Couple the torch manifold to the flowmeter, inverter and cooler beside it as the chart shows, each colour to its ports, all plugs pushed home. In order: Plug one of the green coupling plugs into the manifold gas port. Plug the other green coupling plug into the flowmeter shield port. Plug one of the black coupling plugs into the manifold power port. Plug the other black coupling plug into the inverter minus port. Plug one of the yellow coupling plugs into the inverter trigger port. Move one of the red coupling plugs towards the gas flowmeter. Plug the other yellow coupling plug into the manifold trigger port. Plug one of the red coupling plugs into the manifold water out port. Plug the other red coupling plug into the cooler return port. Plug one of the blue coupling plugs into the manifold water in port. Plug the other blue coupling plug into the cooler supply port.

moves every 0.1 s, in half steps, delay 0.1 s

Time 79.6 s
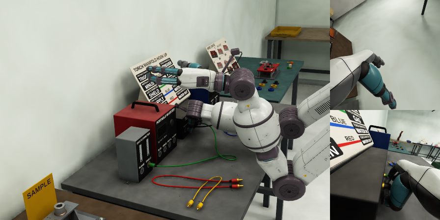C521 R525713732477591536557483580007t521537632i527574637m508556578e633680661 L494583567430490570571502571119t521514652i530370654m506370654e601694563

Rt500498500i500500499
R501498499t500497500i500502499
R504484496t501492502i499508499m500499504
R508470491500498503500t502491500i498513498m500498509
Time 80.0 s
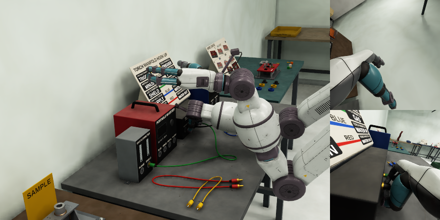C521 R526712732478591535557483580011t521534632i527575636m508556578e633680661 L494583567430490570571502571119t521514652i530370654m506370654e601694563

R522460485500498508500t503495500i499509499m500498509
R538456478497498514500t502500500i500504500m500499509
R556456473495498523500t501503500i500499500m500500506
R567458470496500527500t501503500i500499500e579558490
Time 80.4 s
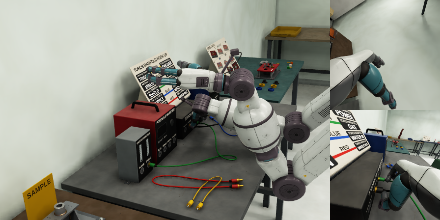C521 R533702727467588533557491581020t524529633i526586635m508554591e643688660 L494583567430490571571502571119t521514652i530370654m506370654e601694563

R566470472496500524500t501503500
R553478479497500517500t500502500m500500501
R531490488
R510500496499500501500
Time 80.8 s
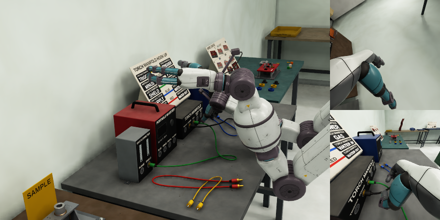C521 R544697723455584532558500582018t524531633i525585635m508554592e654696658 L494583567430490571571502571119t521514652i530370654m506370654e601694563

hold
hold
hold
R500498500 B500499501
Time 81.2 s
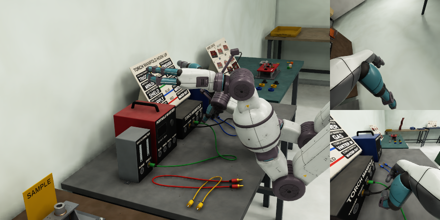C521 R544697723455584531558500582017t524532633i525585635m508554593e656697657 L494583567430490570571502571119t521514652i530370654m506370654e601694563

B499496502
B499493503
B498490504
B498488505
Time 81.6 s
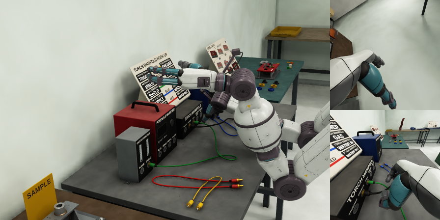C521 R544697723455584531557500582017t524532633i525585635m508554593e656697659 L495583567429490570570502571119t521514652i530370654m506370654e603694564

B497485506
B497482508
B497480509
B496478510
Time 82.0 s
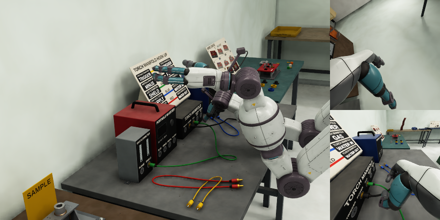C521 R545697726455584530555500583017t524532633i525585635m508554593e659697664 L500583569428490568568502573119t521514652i530370654m506370654e607694568

B495475511
B495473512
B495471512
B495469513
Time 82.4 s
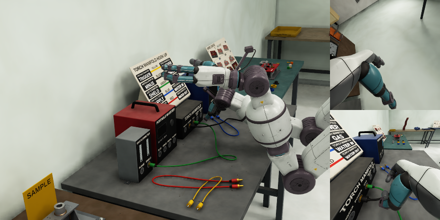C521 R547697730454584529553500585017t524532633i525585635m508554593e662697670 L507583571426490566566502575119t521514652i530370654m506370654e613694573

B495468514
B495466515
B494464516
B494463516
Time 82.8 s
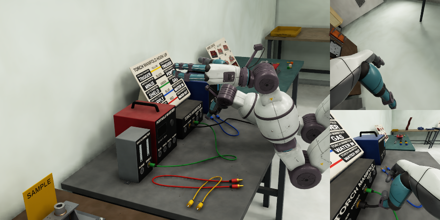C521 R549697735453584527549500587017t524532633i525585635m508554593e666697681 L515583575423490563563502578119t521514652i530370654m506370654e621694581

B493463516
B493462517
B494461518
B494460518
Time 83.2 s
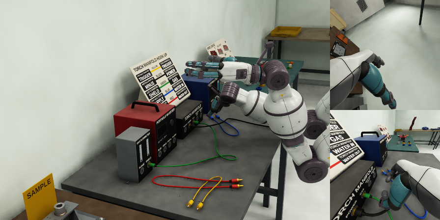C521 R551697741451584524544500590017t524532633i525585635m508554593e670697692 L525583579420490559559502581119t521514652i530370654m506370654e631694591

B493460517
B493460517
B493460517
B494461517
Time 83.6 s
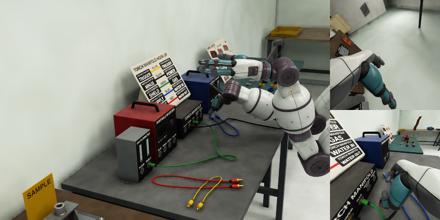C521 R552697748450584521540500592017t524532633i525585635m508554593e674697705 L536583585417490554554502584119t521514652i530370654m506370654e640694602

B494461517
B494462517
B494463516
B494464516
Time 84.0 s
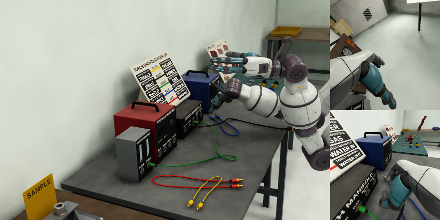C521 R553697754449584519535500594017t524532633i525585635m508554593e677697718 L545583591414490550550502587119t521514652i530370654m506370654e649694613

B494465515
B494467515
B494469514
B495471513
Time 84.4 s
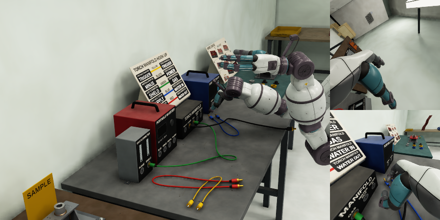C521 R554697760448584516530500595017t524532633i525585635m508554593e680697730 L553583596412490546546502589119t521514652i530370654m506370654e656694623

B495472512
B496474511
B496477510
B496479509
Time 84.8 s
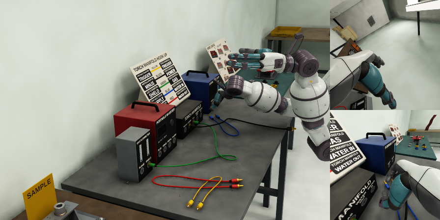C521 R555697765448584514527500596017t524532633i525585635m508554593e681697739 L560583601410490543543502590119t521514652i530370654m506370654e661694632

B497481508
B497484507
B498487506
B498490505
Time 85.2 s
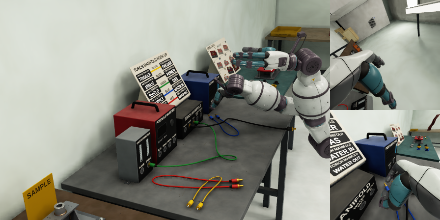C521 R555697768447584513525500597017t524532633i525585635m508554593e682697746 L564583604409490541541502591119t521514652i530370654m506370654e665694638

B499492504
B499495502
hold
hold
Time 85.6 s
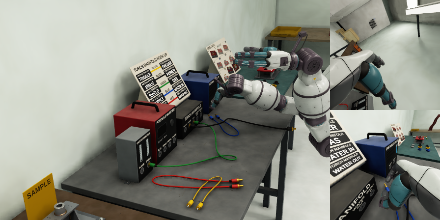C521 R555697769447584513524500597017t524532633i525585635m508554593e682697749 L565583605409490540540502592119t521514652i530370654m506370654e666694641

hold
hold
hold
hold
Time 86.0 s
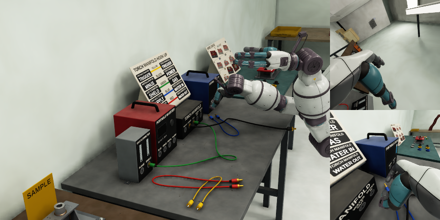C521 R555697769447584513524500597017t524532633i525585635m508554593e682697749 L565583605409490540540502592119t521514652i530370654m506370654e666694641

R507498498500492500500t500499500i500501500
R513494496500484500500
R521490493500474500500
R525488491500466500500e545514560
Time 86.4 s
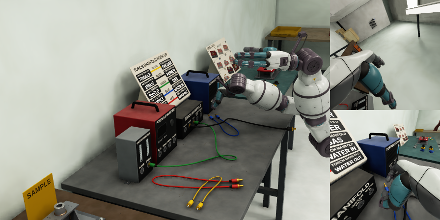C521 R556696768446584508516500599018t524531633i525586635m508554593e685698750 L565583605409490540540502592119t521514652i530370654m506370654e666694641

R531490491500464500500e550508584
R531490491497462500500e550506575
R532490489497462500500e549508558
R531490488499462499500
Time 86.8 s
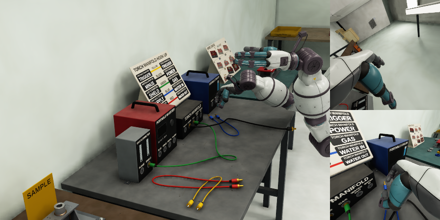C521 R563694765446584494489500599019t524531633i525586635m508554593e695700764 L565583605409490540540502592119t521514652i530370654m506370654e666694641

R529492487500462500500
R530490490499462501500
R531492491497462500500
R532492489499462499500
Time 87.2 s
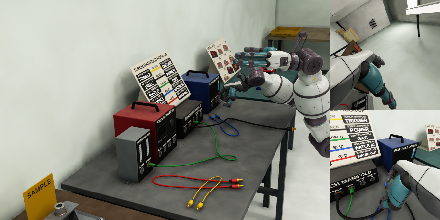C521 R570692762450584479462500593019t524531633i525586635m508554593e705701775 L565583605409490540540502592119t521514652i530370654m506370654e666694641

R531494488499462499500e541488559
R531494488497462500500
R531494488497462500500
R531496488499462499500
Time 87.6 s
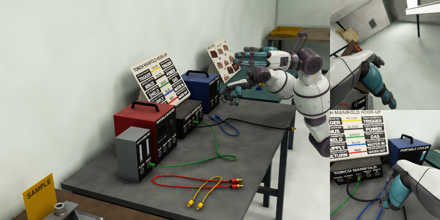C521 R577691759458584466438501578019t524531633i525586635m508554593e713699786 L565583605409490540540502592119t521514652i530370654m506370654e666694641

R529494487499462501500
R531496488499462501500
R531498488497462500500
R531496488499462499500
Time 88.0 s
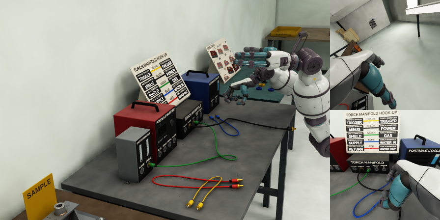C521 R584690755469585456419500558019t524531633i525586635m508554593e721695797 L565583605409490540540502592119t521514652i530370654m506370654e666694641

R531498488499462499500
R531500488499462499500e521464553
R531502488497462500500e517464552
R531500488497462500500e512466545
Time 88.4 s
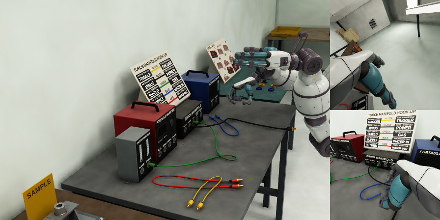C521 R592690752484585449405501530019t524531633i525586635m508554593e726687811 L565583605409490540540502592119t521514652i530370654m506370654e666694641

R529504487499462499500
R529500487499462499500
R531502488499462499500
R531502488499462499500
